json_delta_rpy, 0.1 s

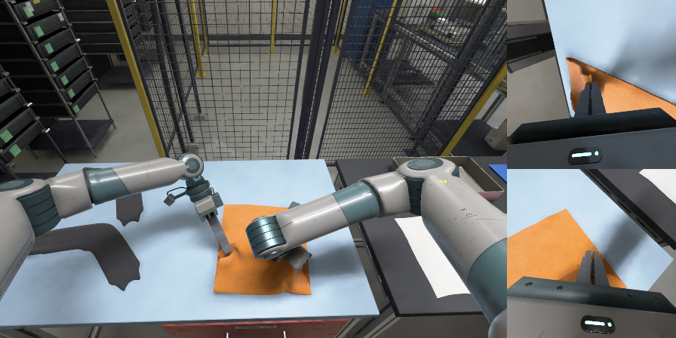R 493 -145 886, 35 -41 -84, -77 -64 0, 5. L 500 63 891, -52 -37 -77, 77 18 -61, 3. Base. Camera 140 -2 1544, 73 -3 -69, -4 -100 0

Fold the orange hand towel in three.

{"right": {"position": {"x": -1.8, "y": -2.1, "z": -1.0}, "grip": 0.16}, "left": {"position": {"x": 1.0, "y": 0.1, "z": -0.7}, "rotation": {"roll": 0.1, "pitch": 0.2, "yaw": 0.2}, "grip": 0.14}}
